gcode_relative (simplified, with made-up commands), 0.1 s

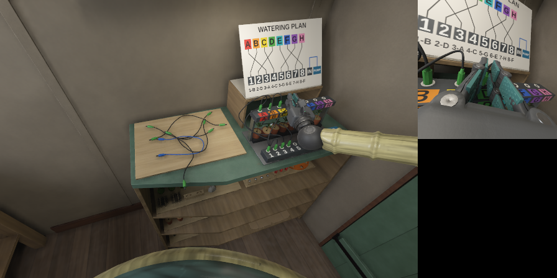R 884 -199 1073, 98 18 1, 18 -98 0, 10. Base. Camera 130 15 1518, 70 14 -70, 20 -98 0

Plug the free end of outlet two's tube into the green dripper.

G91 G1 X-0.4 Y-0.1 Z0.5 A0.0 B0.0 C0.0 S0.2
